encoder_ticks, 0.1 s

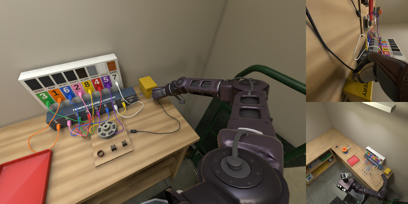R joints 60 75 -85 82 141 -25 -126, 534 -379 38, 66 -16 -73, 24 97 0, 0, tips 13 32 105, 14 43 105, 5 37 54, -9 35 49, -18 34 43. Torso joints 674. Base. Head -37 46. Camera 113 -51 551, 56 -42 -72, -60 -80 0
2732,2897,1085,2986,3655,1764,610,0,13,32,105,14,43,105,5,37,54,-9,35,49,-18,34,43,674,0,0,2048,1628,2571

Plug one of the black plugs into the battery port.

2737,2872,1093,2945,3653,1745,608,0,14,52,97,18,24,97,5,38,53,-9,35,48,-18,34,43,674,0,0,2048,1628,2571
